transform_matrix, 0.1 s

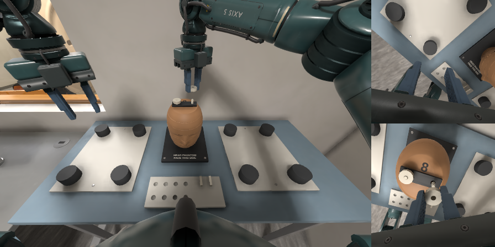R 528 -23 276, 0 0 -100, 54 -84 0, 26. L 370 253 286, 0 0 -100, 56 -83 1, 42. Base. Head 0 40. Camera 114 0 459, 76 0 -64, 0 -100 0
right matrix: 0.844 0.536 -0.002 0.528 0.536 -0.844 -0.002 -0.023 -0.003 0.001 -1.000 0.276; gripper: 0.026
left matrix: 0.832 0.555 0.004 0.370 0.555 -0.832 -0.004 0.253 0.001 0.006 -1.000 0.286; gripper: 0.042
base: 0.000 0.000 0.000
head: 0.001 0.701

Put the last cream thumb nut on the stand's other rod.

right matrix: 0.845 0.535 -0.002 0.527 0.535 -0.845 -0.002 -0.024 -0.003 0.001 -1.000 0.273; gripper: 0.000
left matrix: 0.832 0.555 0.003 0.371 0.555 -0.832 -0.002 0.253 0.001 0.004 -1.000 0.286
